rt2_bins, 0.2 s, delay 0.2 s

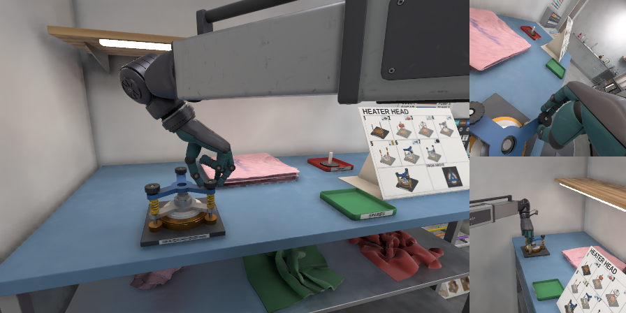R 518 391 115, 0 0 -100, 10 -100 0, 24, tips 13 26 122, 24 64 123, 5 67 123, -8 29 65, -17 31 57. Base. Camera 72 425 291, 95 -18 -26, -18 -98 2

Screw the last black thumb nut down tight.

0 127 128 128 129 128 217 163 129 130 128 128 128 128 129 128 128 127 127 131 127 129 132 128 128 128
